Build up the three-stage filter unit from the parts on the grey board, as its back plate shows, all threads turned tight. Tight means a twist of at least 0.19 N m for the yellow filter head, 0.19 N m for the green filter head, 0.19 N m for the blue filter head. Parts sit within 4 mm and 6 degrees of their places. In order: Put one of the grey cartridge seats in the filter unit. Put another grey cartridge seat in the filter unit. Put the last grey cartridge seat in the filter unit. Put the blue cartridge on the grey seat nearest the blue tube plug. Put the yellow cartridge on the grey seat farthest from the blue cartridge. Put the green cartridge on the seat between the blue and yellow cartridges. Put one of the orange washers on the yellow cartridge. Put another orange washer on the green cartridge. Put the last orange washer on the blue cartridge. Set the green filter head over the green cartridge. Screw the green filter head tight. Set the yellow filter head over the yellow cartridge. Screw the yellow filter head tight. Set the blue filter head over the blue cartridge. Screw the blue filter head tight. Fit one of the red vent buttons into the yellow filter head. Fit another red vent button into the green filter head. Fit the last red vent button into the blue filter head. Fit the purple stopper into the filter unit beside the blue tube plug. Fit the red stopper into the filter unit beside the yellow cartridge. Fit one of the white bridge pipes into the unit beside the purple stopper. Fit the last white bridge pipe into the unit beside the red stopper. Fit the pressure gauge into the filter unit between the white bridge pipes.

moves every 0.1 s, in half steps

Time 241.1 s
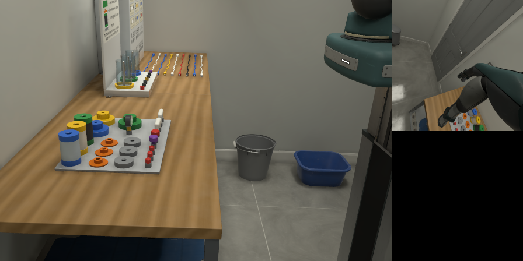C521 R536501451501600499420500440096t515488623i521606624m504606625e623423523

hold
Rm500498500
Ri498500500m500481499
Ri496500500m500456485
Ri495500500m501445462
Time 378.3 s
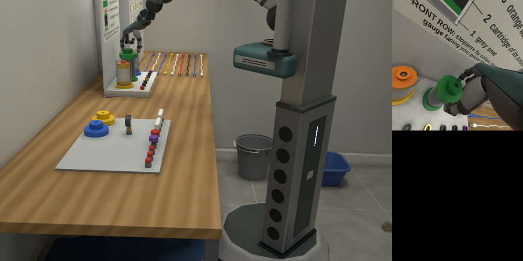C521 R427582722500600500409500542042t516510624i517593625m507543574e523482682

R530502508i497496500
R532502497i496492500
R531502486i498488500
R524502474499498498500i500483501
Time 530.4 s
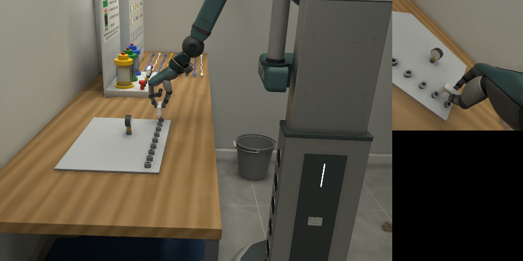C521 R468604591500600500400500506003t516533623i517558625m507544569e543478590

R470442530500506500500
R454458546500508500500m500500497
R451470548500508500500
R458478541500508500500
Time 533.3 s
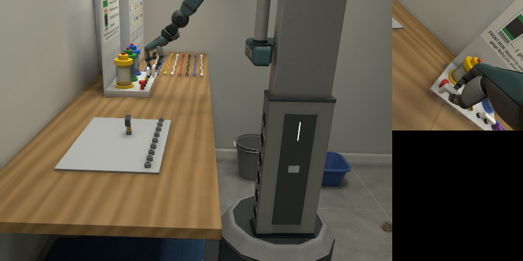C521 R455594689500600500400500505003t516533623i517558625m507544563e544477688

B536500505
B528500504
B519500502
R502498499 B510500501
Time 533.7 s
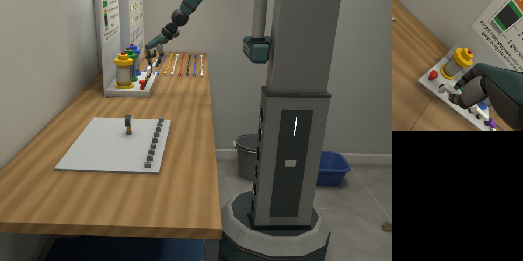C521 R455594700500600500400500504003t516533623i517558625m507544563e544477700

Rt503516495m500501500
hold
hold
hold
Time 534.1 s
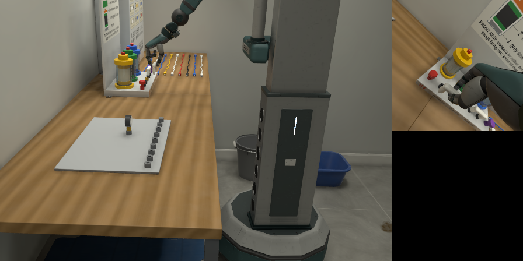C521 R455594700500600500400500504003t516533624i517558625m507545563e544476701

R493516505501500502500
R481532508499502503500
R462534509501502504500
R452530508
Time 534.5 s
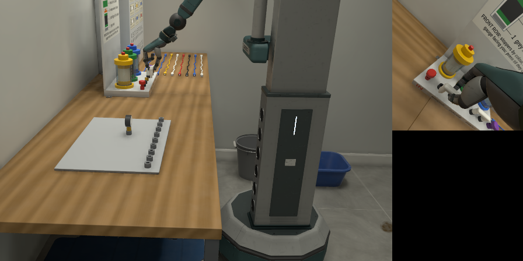C521 R450599702498600500400498504003t516533624i517558625m507545563e539482701

R457520505499500503500
R470508502
R486502500
R497500499
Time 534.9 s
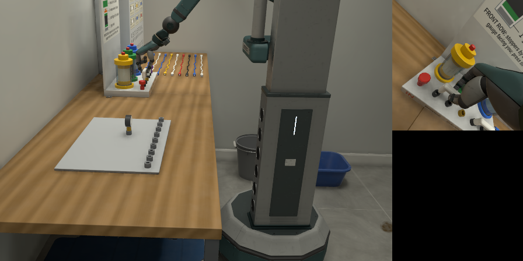C521 R443602702497600500400497505003t516533624i517558625m507545563e535487702

hold
hold
R502510499
R502520499501498502500
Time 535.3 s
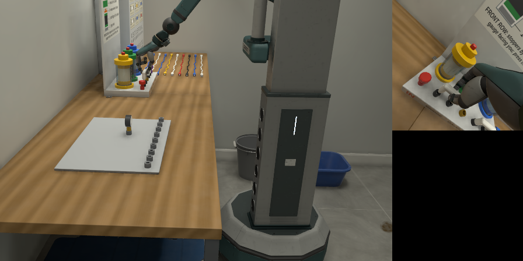C521 R443603702497600500400497504003t516533624i517558625m507545563e535488702

R500522500
R500520500
R500512500
hold
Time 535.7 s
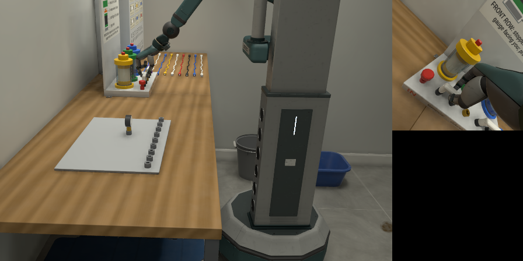C521 R443607702496600501400496504003t516533624i517558625m507545563e533490702

hold
R500506500t503520493i503480492
R500512500t504530487i505471485
R500516500t504531486i505469484
R503520501t504532485i505469483
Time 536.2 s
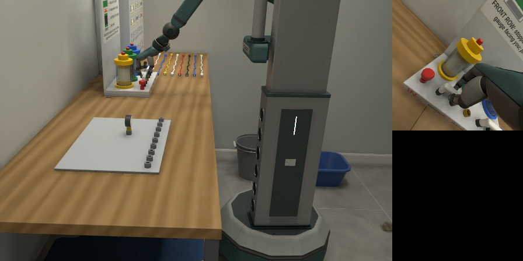C521 R443608702496600501400496504003t516533624i517558625m507545563e533491702

R503526501
R501530502
R501530502t503531486
hold
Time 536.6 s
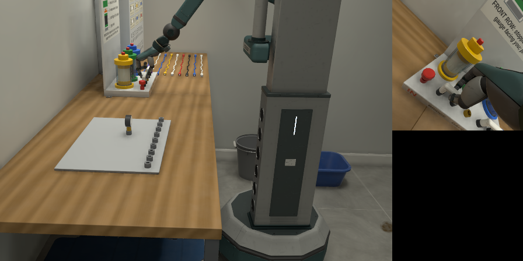C521 R443608702495600501400495504002t516534623i516557625m507545563e532492702

hold
R502534503
R501538502
hold
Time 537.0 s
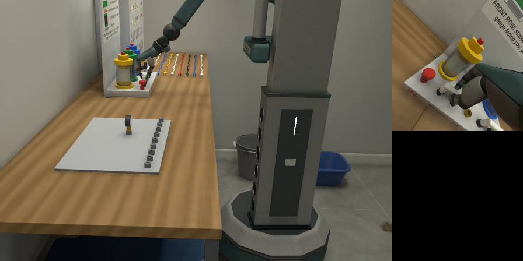C521 R443609702495600501400495504002t516533623i516557625m507545563e532492702

hold
R501518502
R501502502t503525490i505476489
R501500502t501509497i502491497
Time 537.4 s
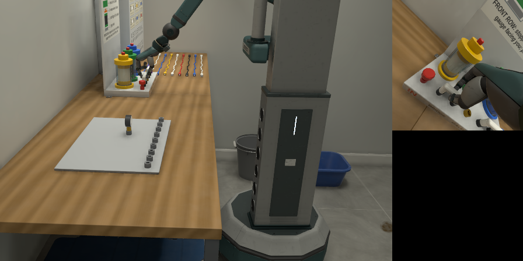C521 R443608702496600501400496504003t516533624i516557625m507545563e533491702

Rt500499500i500501500
Rt500497500i500503500
Rt500495500i500504500
Rt499494500i499507500m500498503
